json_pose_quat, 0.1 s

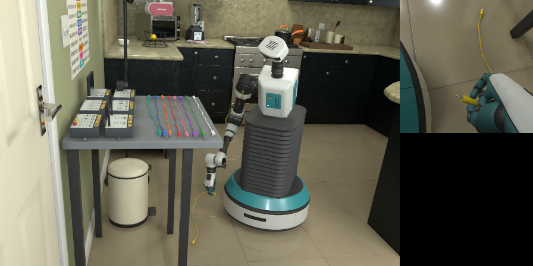R 154 -308 157, -41 25 -87, 88 -14 -46, 0, tips 10 61 113, 16 82 108, 6 46 74, -10 41 66, -22 39 60. Base. Camera 2174 383 1338, -87 -36 -34, -40 92 6
{"arm": {"position": [0.154, -0.308, 0.157], "rotation": [0.236, -0.751, -0.612, 0.082], "gripper": 0.000, "thumb": [0.010, 0.061, 0.113], "index": [0.016, 0.082, 0.108], "middle": [0.006, 0.046, 0.074], "ring": [-0.010, 0.041, 0.066], "little": [-0.022, 0.039, 0.060]}, "base": [0.000, 0.000, 0.000]}

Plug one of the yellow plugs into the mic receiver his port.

{"arm": {"position": [0.155, -0.307, 0.184], "rotation": [0.234, -0.751, -0.612, 0.080], "thumb": [0.012, 0.074, 0.104], "index": [0.016, 0.077, 0.107], "middle": [0.006, 0.044, 0.074], "little": [-0.021, 0.039, 0.060]}}
